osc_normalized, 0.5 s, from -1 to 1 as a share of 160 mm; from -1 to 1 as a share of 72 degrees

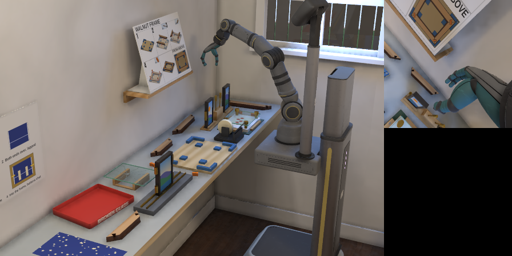R 522 -69 356, -10 -1 -99, 99 12 -11, 49, tips 13 9 105, 18 70 106, 3 70 105. Base. Camera -640 2476 1102, 42 -83 -37, -89 -45 0

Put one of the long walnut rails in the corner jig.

[0.354, 0.102, -0.713, 0.000, 0.000, 0.000, -0.22, 0.000, 0.000, 0.000, 0.000, 0.000, 0.000, 0.000, 0.000, 0.000, 0.000, 0.000, 0.000]
